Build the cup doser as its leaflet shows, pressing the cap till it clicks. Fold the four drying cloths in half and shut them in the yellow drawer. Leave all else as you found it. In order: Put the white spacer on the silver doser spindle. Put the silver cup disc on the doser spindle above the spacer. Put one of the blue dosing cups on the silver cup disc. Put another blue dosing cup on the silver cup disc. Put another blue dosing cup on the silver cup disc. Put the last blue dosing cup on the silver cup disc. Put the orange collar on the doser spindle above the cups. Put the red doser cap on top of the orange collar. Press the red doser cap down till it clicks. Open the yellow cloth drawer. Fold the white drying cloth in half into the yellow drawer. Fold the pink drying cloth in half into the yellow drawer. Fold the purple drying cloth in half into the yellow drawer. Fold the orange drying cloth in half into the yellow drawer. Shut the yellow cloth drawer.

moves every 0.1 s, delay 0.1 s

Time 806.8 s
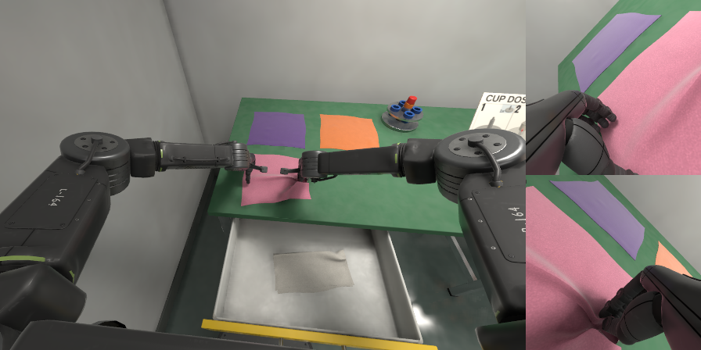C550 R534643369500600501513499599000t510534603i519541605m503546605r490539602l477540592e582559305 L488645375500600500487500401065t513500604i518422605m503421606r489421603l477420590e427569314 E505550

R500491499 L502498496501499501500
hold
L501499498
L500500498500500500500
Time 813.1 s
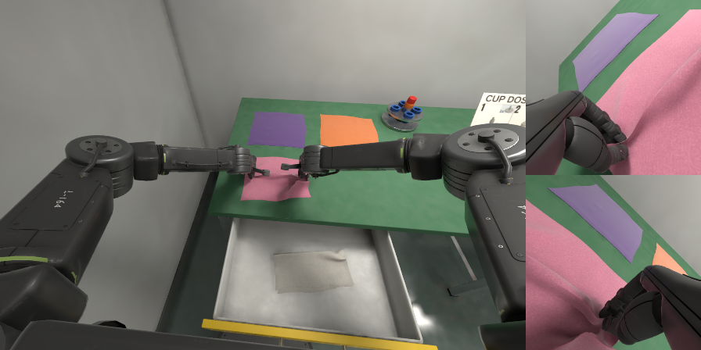C550 R534640369499600500513500599000t510534603i519541605m503546605r490538602l477540592e583557305 L489646374500600502488502401003t513470604i518457605m503450605r489460602l477458592e428570314 E505550

Ll500501500
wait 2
L501501498t500496499i500505498m500501500
L502502497t501489497i499509497m500503499
Lt502482493i498513495m501506498
Lt502481492i498513494
L501502497t502480492i497514494m500506498r500502500l500502500
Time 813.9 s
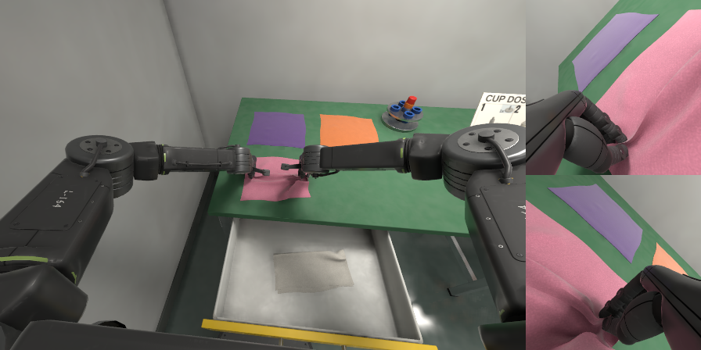C550 R534640369499600500513500599000t510534603i519541605m503546605r490538602l477540592e583557305 L489647374500600502487501401001t513469604i519459605m503452604r489460602l477459592e428570314 E505550

Li495512494
hold
Lt504481492i498515493m501505498
Lt504481492
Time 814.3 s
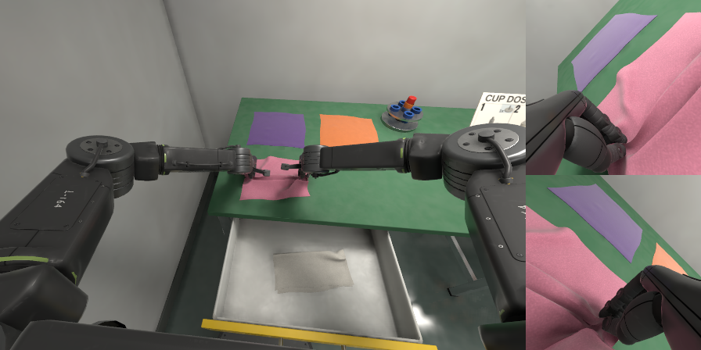C550 R534640369499600500513500599000t510534603i519541605m503546605r490538602l477540592e583557305 L490647374500600501487501401000t511468603i518459605m503454604r489461602l477460592e428571314 E505550

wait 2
R500497499 L499499497
R500494498 L499495497
R500490498 L499490497
R500487497 L499484497
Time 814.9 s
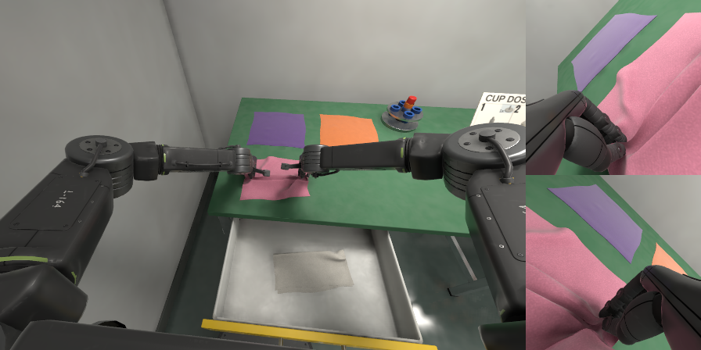C550 R534639369499600500513500599000t510534603i519541605m503546605r490538602l477540592e583557305 L490646373500600501487501401000t511467603i518458605m504455604r489462602l477461592e427570314 E505550

R500484497500499499500 L498480496500499500500
R500482496 L498478496
R501481496 L499477496
R501481496500499500500 L499476496499499500500
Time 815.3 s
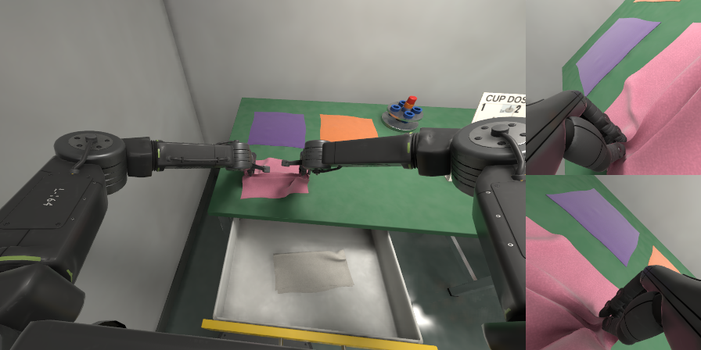C550 R534635369500600500512500599000t510534603i519541605m503546605r490538602l477540592e584554305 L489641373500600501488501401000t511467603i517458605m504455604r489462602l477461592e425567314 E505550

R501481497 L499476496e496485501
R500481497500499500500 L499476496
R500481497500499500500 L499476496500499500500
R500481496 L499476496
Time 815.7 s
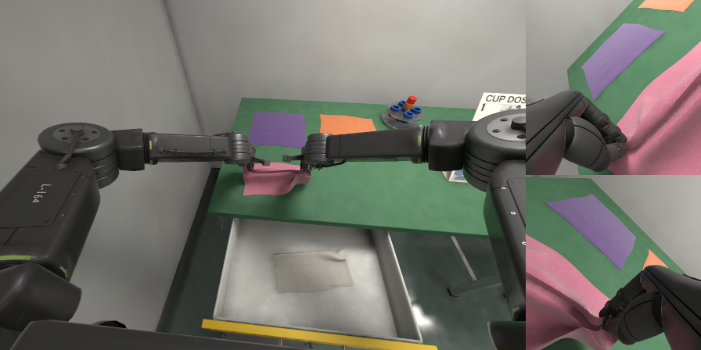C550 R534629368500600500512500599000t510534603i519541605m503546605r490538602l477540592e586550304 L489633372500600501489501401000t511467603i517458605m504455604r489462602l477461592e423563314 E505550

R501481496500499500500 L498476496500499500500
R501481497500499500500 L498476496499499500500
R501481497 L499476496
R500481497500498500500 L499476496499499500500
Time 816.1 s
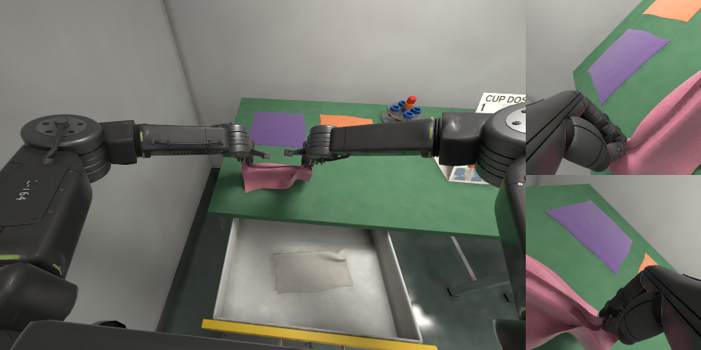C550 R534623367500600500510500599000t510534603i519541605m503546605r490538602l477540592e588546303 L489625371500600501490501401000t511467603i517458605m504455604r489462602l477461592e421559313 E505550

R500482497 L499478496m500503499
R500483497 L499479496500499500500e498487500
R501486497 L499483496
R501490497 L499487497
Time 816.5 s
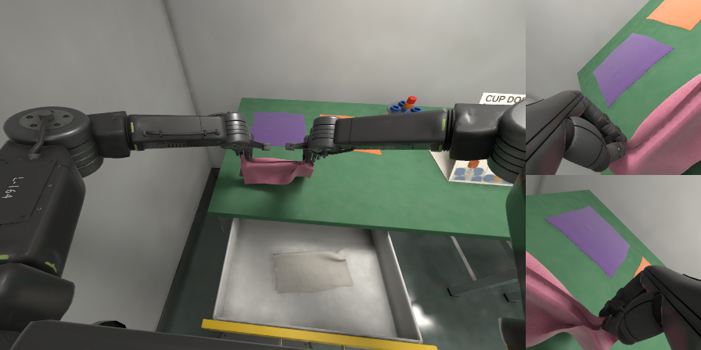C550 R534617366500600500509500600000t510534603i519541605m503546605r490538602l477540592e589543301 L488618370500600500491500400000t511467603i517458605m504455604r489462602l477461592e420555313 E505550

R501493498 L499492498
hold
hold
hold
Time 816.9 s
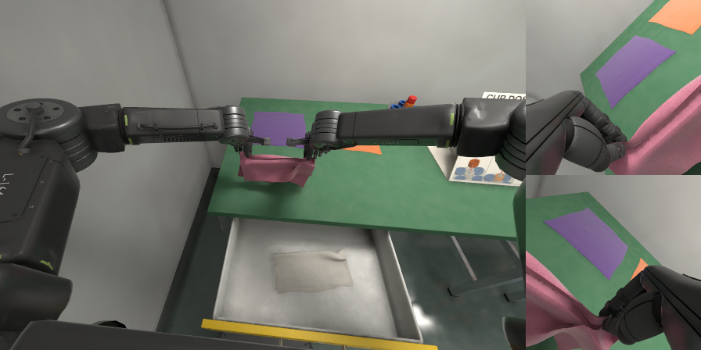C550 R535614366500600500509500600000t510534603i519541605m503546605r490538602l477540592e590541301 L488614369500600500491500400000t511467603i517458605m504455604r489462602l477461592e419553313 E505550

hold
hold
hold
hold
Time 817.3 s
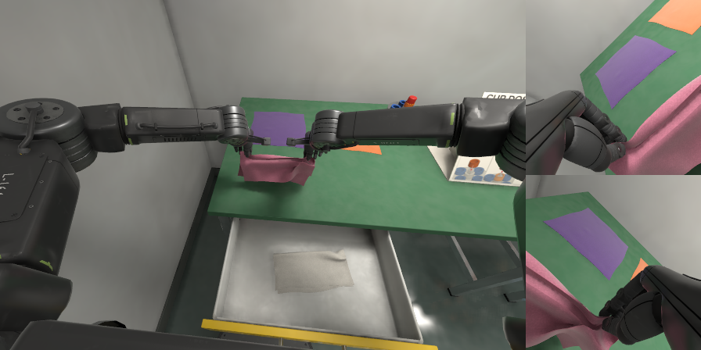C550 R535614366500600500509500600000t510534603i519541605m503546605r490538602l477540592e590541301 L488614369500600500491500400000t511467603i517458605m504455604r489462602l477461592e419553313 E505550

hold
hold
hold
hold
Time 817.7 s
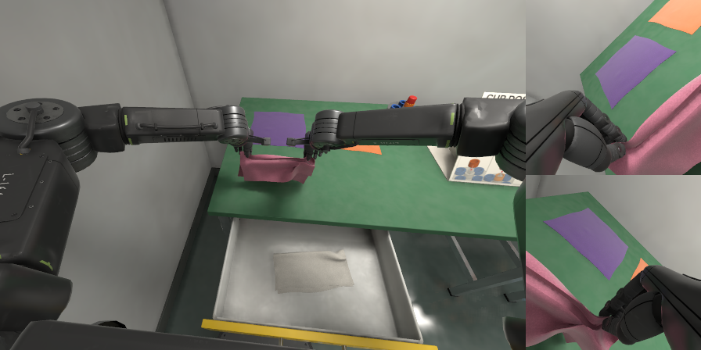C550 R535614366500600500509500600000t510534603i519541605m503546605r490538602l477540592e590541301 L488614369500600500491500400000t511467603i517458605m504455604r489462602l477461592e419553313 E505550

hold
hold
hold
hold
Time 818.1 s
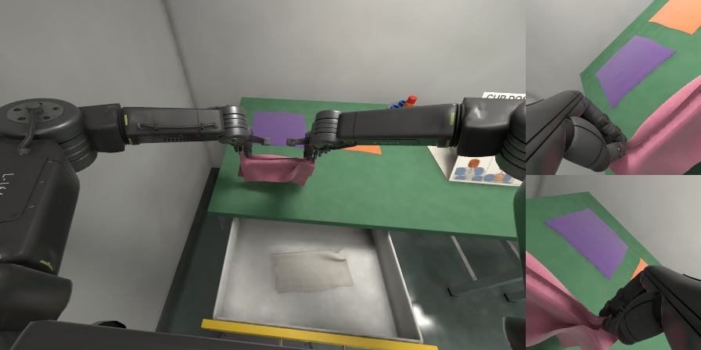C550 R535614366500600500509500600000t510534603i519541605m503546605r490538602l477540592e590541301 L488614369500600500491500400000t511467603i517458605m504455604r489462602l477461592e419553313 E505550

hold
hold
hold
hold
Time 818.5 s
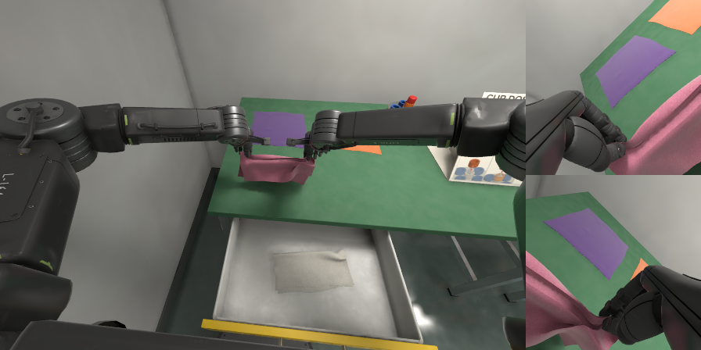C550 R535614366500600500509500600000t510534603i519541605m503546605r490538602l477540592e590541301 L488614369500600500491500400000t511467603i517458605m504455604r489462602l477461592e419553313 E505550

hold
hold
hold
hold
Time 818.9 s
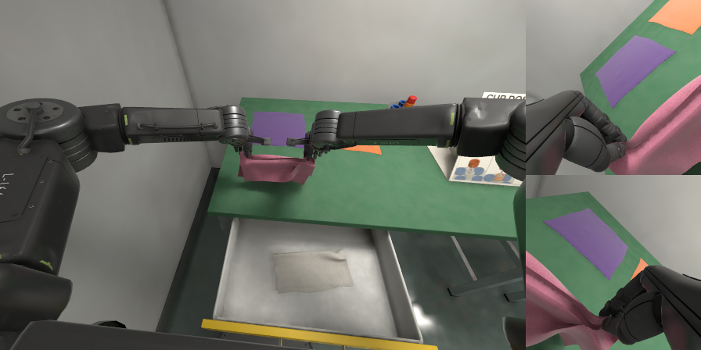C550 R535614366500600500509500600000t510534603i519541605m503546605r490538602l477540592e590541301 L488614369500600500491500400000t511467603i517458605m504455604r489462602l477461592e419553313 E505550

hold
B498499500
B492495500
B481490500
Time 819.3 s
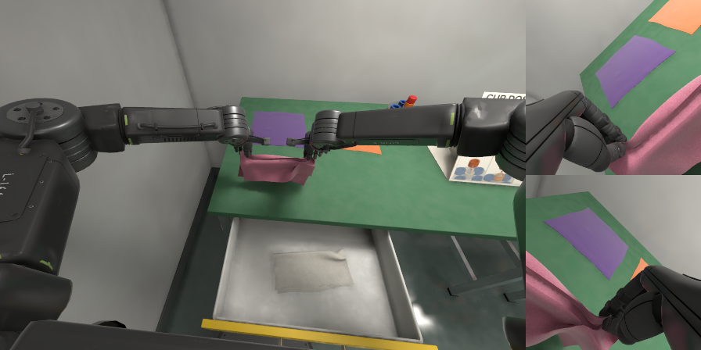C550 R535614366500600500509500600000t510534603i519541605m503546605r490538602l477540592e590541301 L488614369500600500491500400000t511467603i517458605m504455604r489462602l477461592e419552313 E505550

B470484500
B460478500
B453474501
B447472501
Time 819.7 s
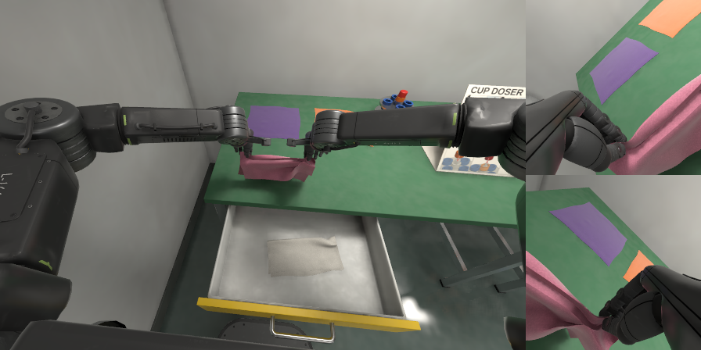C550 R535614365500600500509500600000t510534603i519541605m503546605r490538602l477540592e590541302 L488614368501600500491500400000t511467603i517458605m504455604r489462602l477461592e418552314 E505550

B444470500
B444469500
B447471500
B451474500
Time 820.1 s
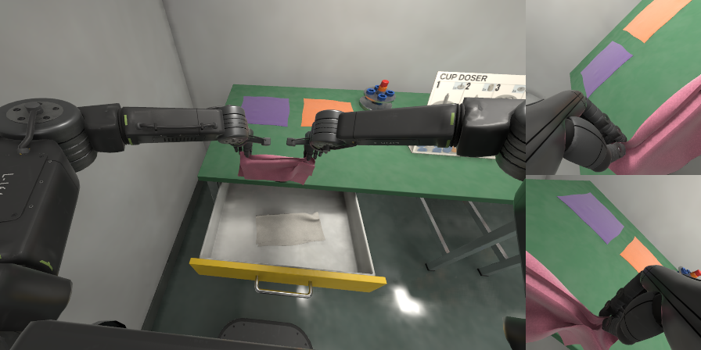C550 R535614366500600500509500600000t510534603i519541605m503546605r490538602l477540592e589541304 L488614369500600500491500400000t511467603i517458605m504455604r489462602l477461592e418553316 E505550

B458477500
B466481501
B477487501
B488494500
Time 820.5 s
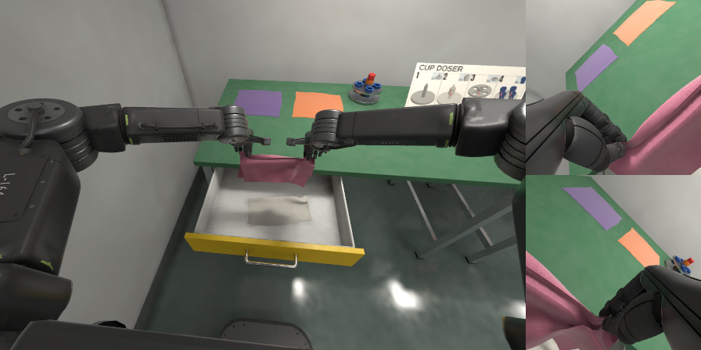C550 R534614367500600500509500600000t510534603i519541605m503546605r490538602l477540592e589541304 L488614370500600500491500400000t511467603i517458605m504455604r489462602l477461592e418553316 E505550

hold
hold
hold
hold
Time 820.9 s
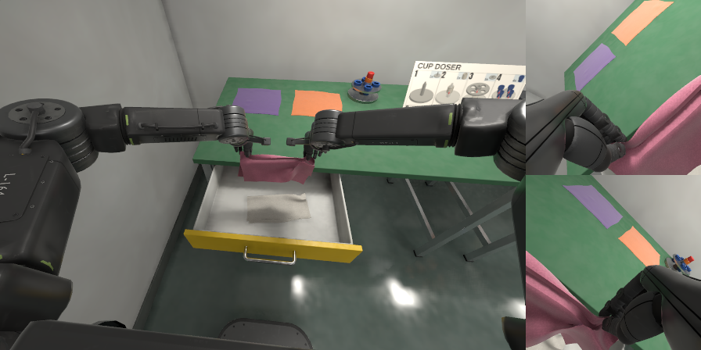C550 R535614366500600500509500600000t510534603i519541605m503546605r490538602l477540592e590541300 L488615370500600500491500400000t511467603i517458605m504455604r489462602l477461592e420553312 E505550

hold
hold
hold
hold
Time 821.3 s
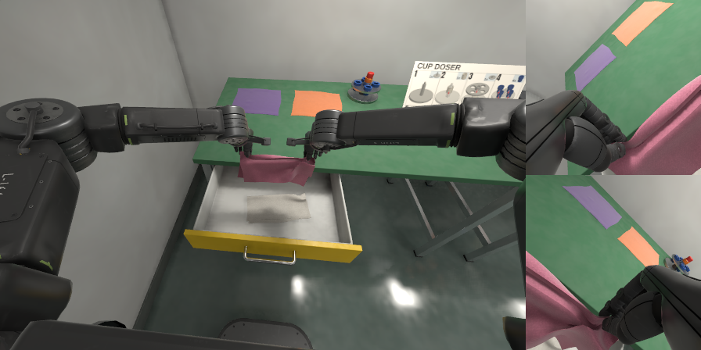C550 R535614366500600500509500600000t510534603i519541605m503546605r490538602l477540592e590541301 L488614369500600500491500400000t511467603i517458605m504455604r489462602l477461592e419553313 E505550

hold
hold
hold
hold
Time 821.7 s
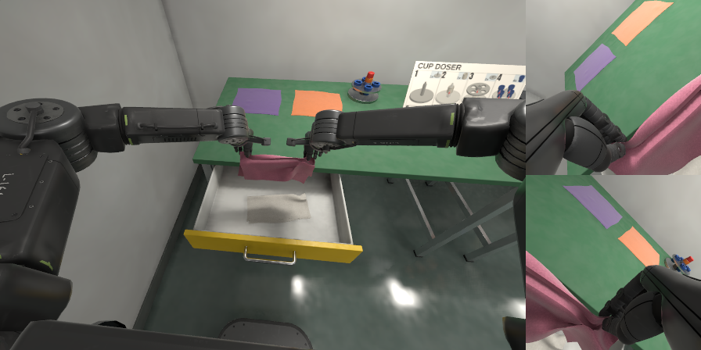C550 R535614366500600500509500600000t510534603i519541605m503546605r490538602l477540592e590541301 L488614369500600500491500400000t511467603i517458605m504455604r489462602l477461592e419553313 E505550

L500499499
hold
hold
hold
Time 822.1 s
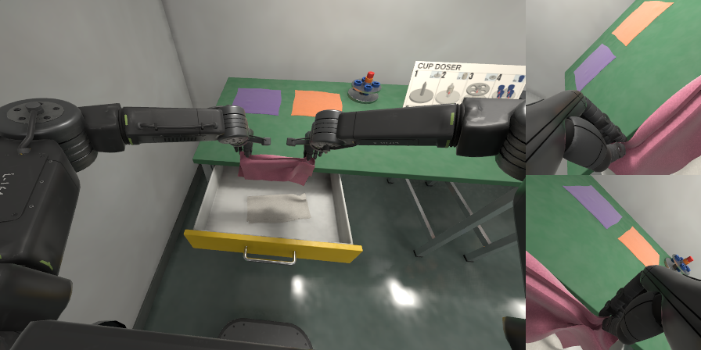C550 R535614366500600500509500600000t510534603i519541605m503546605r490538602l477540592e590541301 L488614369500600500491500400000t511467603i517458605m504455604r489462602l477461592e419553313 E505550

hold
R500501495 L499502495
R499504490 L499506490
R498508484 L499511484
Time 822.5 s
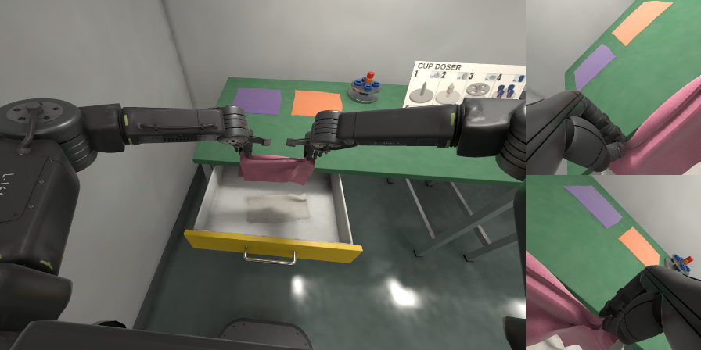C550 R535614366500600500509500600000t510534603i519541605m503546605r490538602l477540592e590541301 L488615369500600500491500400000t511467603i517458605m504455604r489462602l477461592e419553313 E505550

R497511479 L499516480
R496515475 L498520476
R496518474 L498524475
R497521474 L498526475
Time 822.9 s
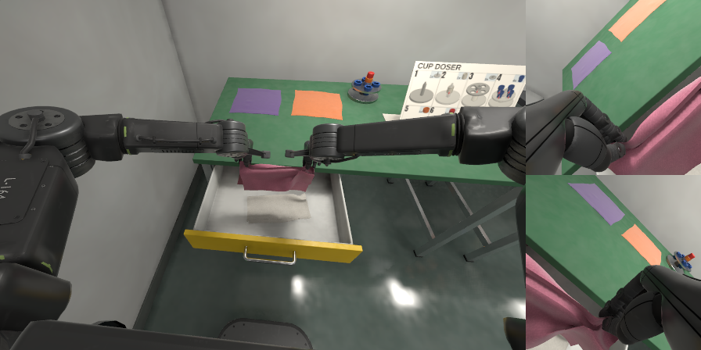C550 R534618359500600500509500600000t510534603i519541605m503546605r490538602l477540592e592543300 L488620363500600500491500400000t511467603i517458605m504455604r489462602l477461592e417555312 E505550

R497522475 L499528476e500513499
R497523477 L499529478
R498525479 L499530479
R498527481 L498531481
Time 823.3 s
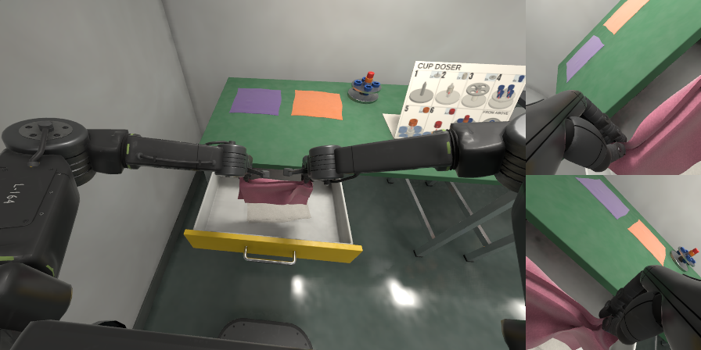C550 R533626351500600500509500600000t510534603i519541605m503546605r490538602l477540592e593547300 L488630355500600500491500400000t511467603i517458605m504455604r489462602l477461592e416560311 E505550

R498528483 L498531483
R498527485 L498531485
R499526487 L499529487
R500522490 L499524490
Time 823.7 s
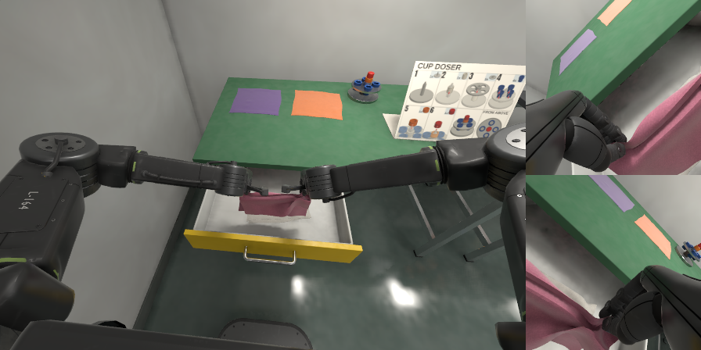C550 R532634347500600500509500600000t510534603i519541605m503546605r490538602l477540592e593552301 L487639350500600500491500400000t511467603i517458605m504455604r489462602l477461592e416566310 E505550

R500517493 L499518493e505509500
R500511495 L499511496
hold
L500502498
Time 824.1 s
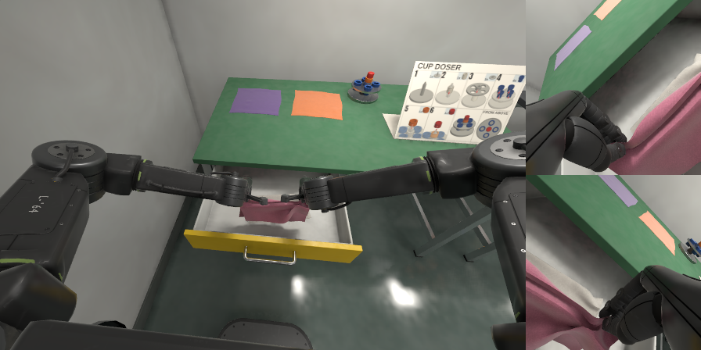C550 R532640344500600500509500600000t510534603i519541605m503546605r490538602l477540592e592557301 L487646348500600500491500400000t511467603i517458605m504455604r489462602l477461592e417570310 E505550

hold
hold
hold
hold
R501502500500499500500 L500502500
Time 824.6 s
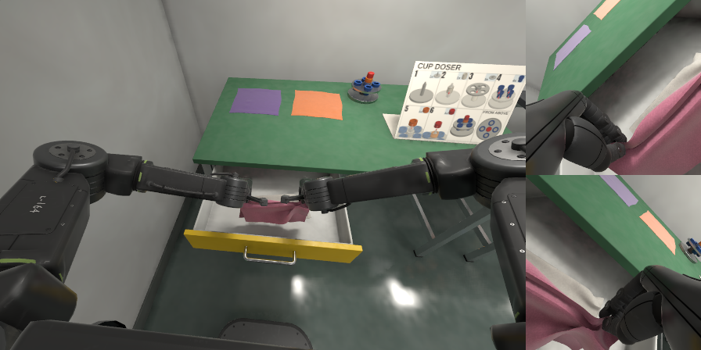C550 R532641344500600500509500600000t510534603i519541605m503546605r490538602l477540592e592557301 L487646348500600500491500400000t511467603i517458605m504455604r489462602l477461592e417570310 E505550

R501506501 L500506501
R501512502 L500511502500499501500
R501516504 L500515503
R501520506 L500518505
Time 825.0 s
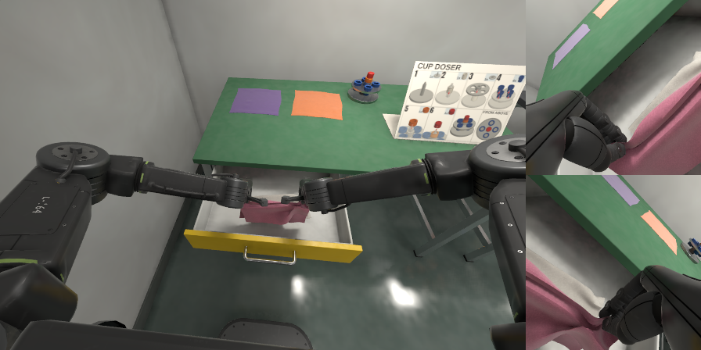C550 R532643345500600500508500600000t510534603i519541605m503546605r490538602l477540592e592558301 L487648348500600500492500400000t511467603i517458605m504455604r489462602l477461592e418571310 E505550

R501522507 L501520506
R501523508 L501521508
R502524509 L501520510
R502523511 L501520512
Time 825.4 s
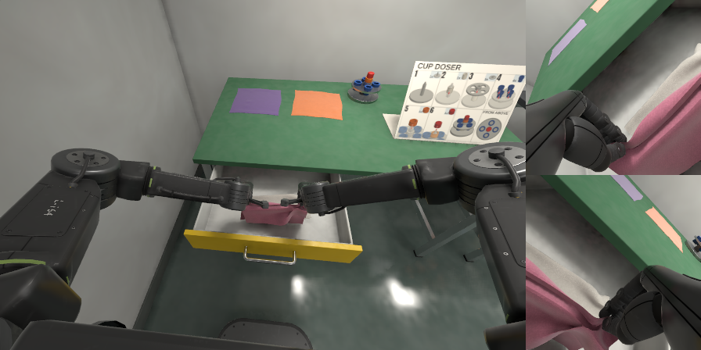C550 R532650347500600500508500600000t510534603i519541605m503546605r490538602l477540592e590563301 L487655351499600500492500400000t511467603i517458605m504455604r489462602l477461592e420575310 E505550

R502523512 L501519513
R501522513 L501519514e514508502
R501521514 L501518515
R501520515 L501517516
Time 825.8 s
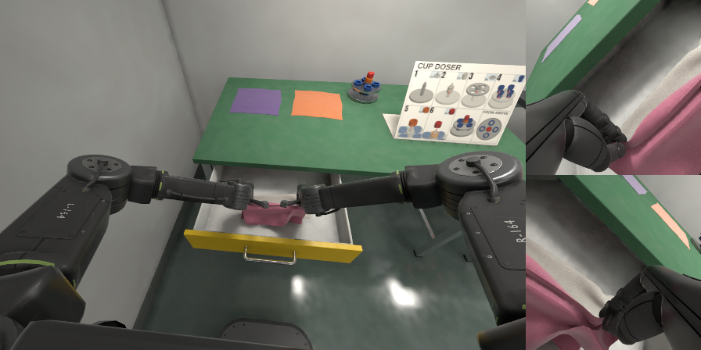C550 R533658351500600500508500600000t510534603i519541605m503546605r490538602l477540592e586568302 L488662355499600499492499400000t511467603i517458605m504455604r489462602l477461592e424579310 E505550

R502520516 L502516516
R502519516 L502515517
R502518517 L502514517
R502517517 L501514518
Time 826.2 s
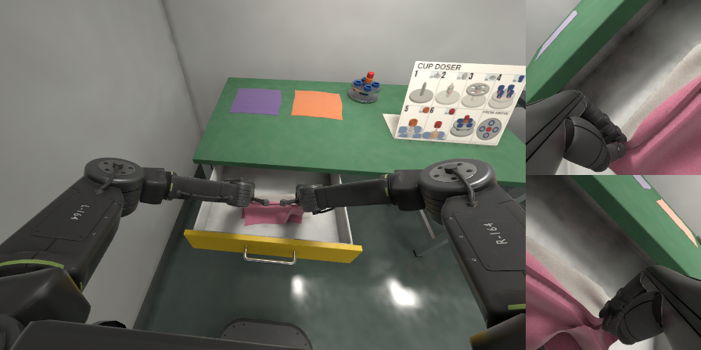C550 R533665357500600500508500600000t510534603i519541605m503546605r490538602l477540592e582573303 L488667361499600499492499400000t511467603i517458605m504455604r489462602l477461592e429582310 E505550

R502517518 L501514518
R501516519 L501513519
R502515520 L502512519
R502514520 L502510518
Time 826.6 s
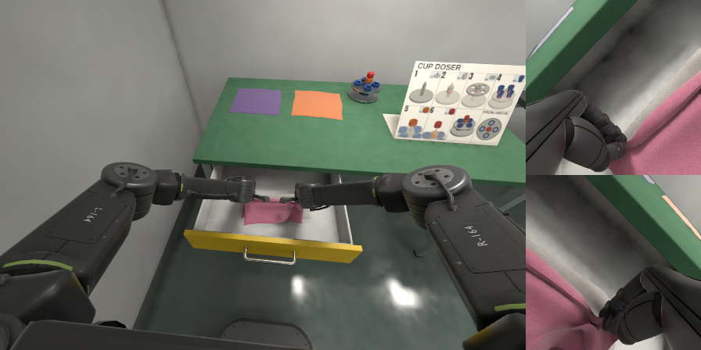C550 R534671363500600500508500600000t510534603i519541605m503546605r490538602l477540592e577578303 L489672367499600499492499400000t511467603i517458605m504455604r489462602l477461592e434585310 E505550

R502512518 L502509517
R501509515 L502506514
R501506511e488513498 L501505511
R501503507
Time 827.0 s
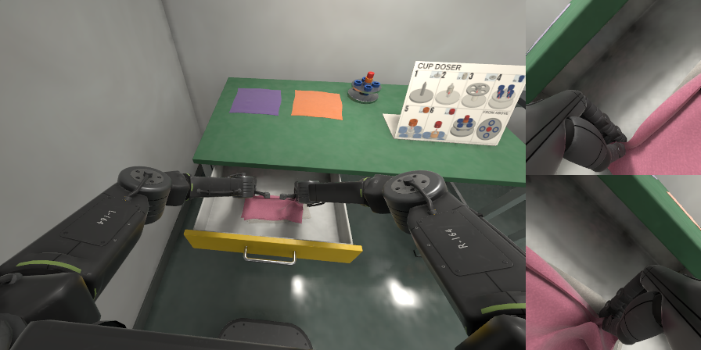C550 R534676369500600499508501600000t510534603i519541605m503546605r490538602l477540592e571582303 L489676373499600499492499400000t511467603i517458605m504456604r489462602l477461592e440587310 E505550

hold
L500499500
hold
hold
